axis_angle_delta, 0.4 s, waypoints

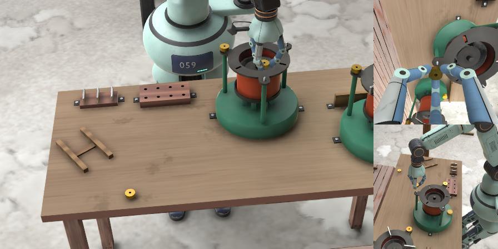R 446 178 277, 0 -1 -100, -86 52 -1, 22, tips 0 -18 145, 16 9 146, -17 10 146. Base. Camera 1838 -93 1289, -75 2 -66, 8 100 -5

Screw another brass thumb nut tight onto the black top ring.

position: -0.6 0.6 -1.4; rotation: 0.10 0.07 0.99 4.0; gripper: 0.7; thumb: 0.0 1.4 -0.7; index: -1.8 -0.9 -1.0; middle: 1.9 -1.0 -1.1
base: 0.0 0.0 0.0
